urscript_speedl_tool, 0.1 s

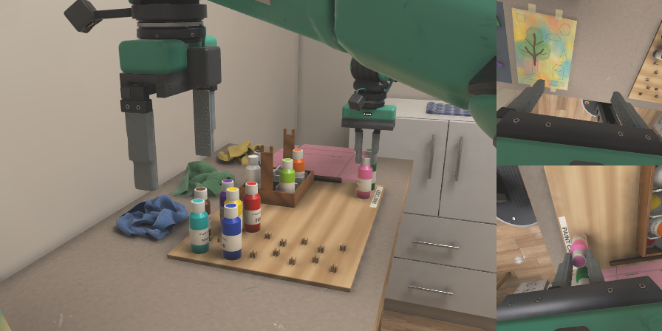R 264 317 1061, 0 100 0, -93 0 36, 22. L -73 143 481, 0 100 0, 37 0 93, 110. Base. Camera 1242, 0 30 95, 100 1 0

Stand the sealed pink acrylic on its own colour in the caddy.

speedl(in_tool([-0.005, 0.019, -0.140, 0.00, 0.00, 0.00]), a=5) # right
rq_move(222) # right
speedl(in_tool([0.000, 0.000, 0.000, 0.00, 0.00, 0.00]), a=5) # left
rq_move(0) # left
set_base([0.000, 0.000, 0.00])
